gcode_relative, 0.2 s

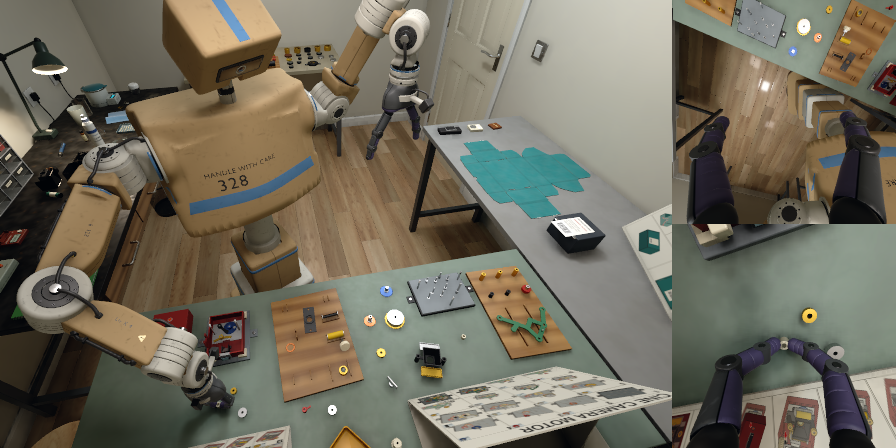R 400 -326 17, 0 0 -100, 67 75 0, 6, tips 0 -12 146, 0 11 146. L 298 282 478, 0 0 -100, 0 -100 0, 126, tips 0 75 146, 0 -74 147. Base. Camera 767 -220 888, -58 40 -71, 58 81 -1

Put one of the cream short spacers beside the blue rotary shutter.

T1 G91 G1 X-0.1 Y0.3 Z8.3 A0.0 B0.0 C0.0 S0.0
